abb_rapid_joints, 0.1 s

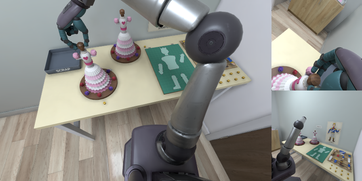R joints -2 28 62 62 4 80 -53, 379 384 268, 1 -1 -100, -31 95 -1, 26, tips 15 27 124, 24 67 125, 7 67 125, -10 40 66, -21 39 59. Torso joints 436. Base. Camera 10 156 546, 52 2 -86, 3 -100 0
MoveAbsJ [-1.6,28.3,61.7,61.7,3.7,80.5,-53.3], vmax, fine, tool0;
g_MoveTo 25.6;
Set_thumb [15.4,26.7,124.3];
Set_index [23.9,67.5,125.3];
Set_middle [6.6,67.1,125.3];
Set_ring [-9.7,40.4,65.6];
Set_little [-21.1,38.7,59.2];
Set_torso [436.5];
Set_base [0.0,0.0,0.0];

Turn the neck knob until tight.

MoveAbsJ [-7.9,37.1,64.1,51.0,1.0,94.4,-67.0], vmax, fine, tool0;
g_MoveTo 19.4;
Set_thumb [15.4,28.0,124.3];
Set_index [23.8,62.6,125.2];
Set_middle [6.6,62.2,125.3];
Set_ring [-9.8,40.1,66.2];
Set_little [-20.8,38.8,59.2];
